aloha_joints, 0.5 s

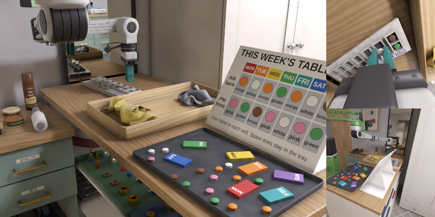R joints -62 80 90 87 -81 -89 16, 814 143 79, 0 0 -100, -65 -76 0, 17. Torso joints 446. Base. Camera -364 -707 464, 81 47 -34, 50 -87 0
[-1.090, 1.403, 1.576, 1.524, -1.408, -1.562, 0.275, 0.19, 0.446, 0.000, 0.000, 0.000]

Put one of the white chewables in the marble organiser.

[-1.090, 1.373, 1.594, 1.502, -1.374, -1.537, 0.292, 0.00, 0.446, 0.000, 0.000, 0.000]
